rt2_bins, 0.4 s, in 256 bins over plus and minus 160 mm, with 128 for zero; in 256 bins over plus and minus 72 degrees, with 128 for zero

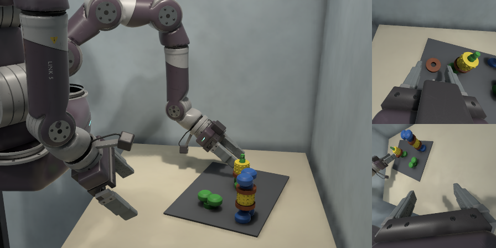R 267 -179 163, 49 42 -77, 14 -91 -40, 94. L 537 232 55, 76 -27 -59, -34 -94 0, 60. Base. Camera 368 -980 587, 2 94 -33, 100 -1 1

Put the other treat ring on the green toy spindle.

0 128 128 128 128 128 128 0 130 128 126 128 128 127 94 128 128 128
